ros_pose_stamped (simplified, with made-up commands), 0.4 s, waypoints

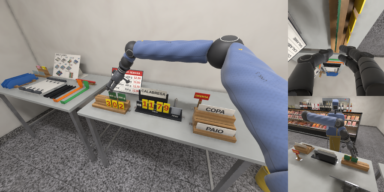R 885 275 1013, 16 55 -82, -96 28 0, 14, tips 0 -19 177, 15 18 178, -15 17 178. Base. Head 2 32. Camera 147 1 1413, 85 3 -53, 4 -100 0
pose: {position: {x: 0.8854, y: 0.2747, z: 1.0132}, orientation: {x: -0.572, y: 0.764, z: 0.178, w: 0.240}}
gripper: {position: 0.0143}
thumb: {thumb_x: 0.0000, thumb_y: -0.0192, thumb_z: 0.1771}
index: {index_x: 0.0152, index_y: 0.0178, index_z: 0.1782}
middle: {middle_x: -0.0152, middle_y: 0.0175, middle_z: 0.1779}
base: {forward: 0.0000, left: 0.0000, turn_left: 0.000}
head: {pan: 0.036, tilt: 0.555}

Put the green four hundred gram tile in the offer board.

pose: {position: {x: 0.8865, y: 0.2739, z: 0.9740}, orientation: {x: -0.572, y: 0.764, z: 0.178, w: 0.240}}
gripper: {position: 0.0145}
thumb: {thumb_x: 0.0000, thumb_y: -0.0191, thumb_z: 0.1771}
index: {index_x: 0.0152, index_y: 0.0181, index_z: 0.1787}
middle: {middle_x: -0.0152, middle_y: 0.0177, middle_z: 0.1780}
